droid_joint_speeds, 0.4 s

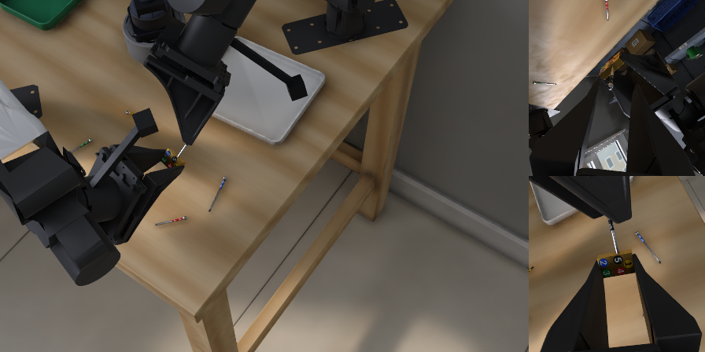R joints 22 21 106 61 42 84, 298 -34 896, -37 65 -67, 89 45 -5, 30. L joints 55 -13 127 20 83 -58, 284 5 930, 31 -66 -69, 79 -23 57, 32. Camera 826 -34 1676, -51 12 -85, 28 96 -3

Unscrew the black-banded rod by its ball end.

[0.00, 0.00, 0.00, 0.00, 0.00, 0.00, 0.74, 0.06, -0.20, 0.38, -0.16, -0.02, -1.88, 0.58]
